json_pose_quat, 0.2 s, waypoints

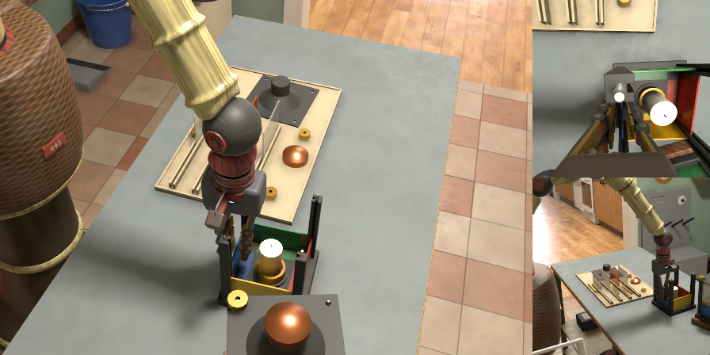R 662 -52 71, 1 0 -100, 97 23 1, 17. Base. Camera 977 -569 881, -31 62 -72, 88 47 2
{"arm": {"position": [0.662, -0.052, 0.071], "rotation": [0.003, 0.619, 0.786, 0.002], "gripper": 0.017}, "base": [0.000, 0.000, 0.000]}

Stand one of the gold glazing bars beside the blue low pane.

{"arm": {"position": [0.662, -0.053, 0.074], "rotation": [0.004, 0.619, 0.785, 0.002]}}
